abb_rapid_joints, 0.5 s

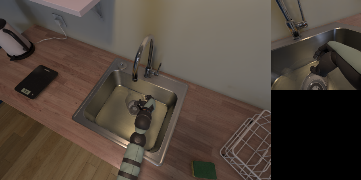R joints -9 8 85 -1 -40 63, 588 134 863, 38 61 -70, 81 -58 -7, 29, tips 15 27 124, 23 71 125, 5 71 125, -13 73 122, -34 73 110. Torso joints 424. Base. Head 26 61. Camera 259 29 1612, 43 21 -88, 44 -90 0
MoveAbsJ [-9.0,8.2,85.3,-0.8,-40.4,62.7], vmax, fine, tool0;
g_MoveTo 28.5;
Set_thumb [15.4,27.2,123.7];
Set_index [22.6,70.5,125.0];
Set_middle [5.0,70.9,124.8];
Set_ring [-13.1,72.6,121.5];
Set_little [-33.6,73.3,109.6];
Set_torso [423.9];
Set_base [0.0,0.0,0.0];
Set_head [26.1,61.3];

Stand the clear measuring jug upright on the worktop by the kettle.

MoveAbsJ [-9.0,8.2,84.6,-0.6,-39.7,62.7], vmax, fine, tool0;
g_MoveTo 35.6;
Set_thumb [14.7,22.1,124.2];
Set_index [22.7,71.3,125.6];
Set_middle [5.0,71.2,125.6];
Set_ring [-13.2,72.5,121.5];
Set_little [-33.4,73.1,109.6];
